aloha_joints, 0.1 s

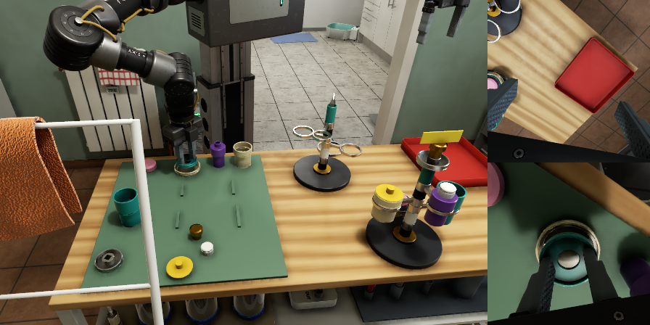R joints 80 56 -124 136 -62 -33 144, 283 -341 54, 0 0 -100, -33 94 0, 33. L joints 130 25 -127 90 -72 35 149, 562 264 393, 0 0 -100, 0 100 0, 110. Torso joints 809. Base. Camera 1112 -619 647, -71 40 -58, 50 87 0
[2.262, 0.436, -2.214, 1.578, -1.259, 0.614, 2.607, 1.00, 1.393, 0.975, -2.158, 2.369, -1.080, -0.576, 2.508, 0.30, 0.809, 0.000, 0.000, 0.000]

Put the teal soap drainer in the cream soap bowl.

[2.262, 0.436, -2.214, 1.578, -1.259, 0.615, 2.607, 1.00, 1.366, 0.977, -2.155, 2.345, -1.059, -0.587, 2.477, 0.33, 0.809, 0.000, 0.000, 0.000]
